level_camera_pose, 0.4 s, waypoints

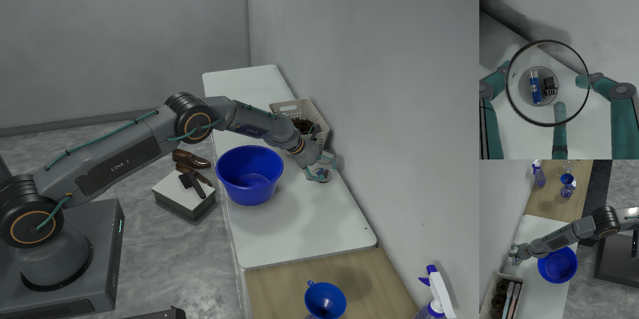R 235 810 945, 64 75 15, 23 0 -97, 68, tips 0 -65 149, 28 17 146, -24 16 145. Camera 1578, -4 62 78, 100 6 0
R559702486564575515523500403068t500500500i500500500m500500500

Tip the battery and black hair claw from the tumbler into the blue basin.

R559702486564575515523500403053t500528500i487491495m511491495
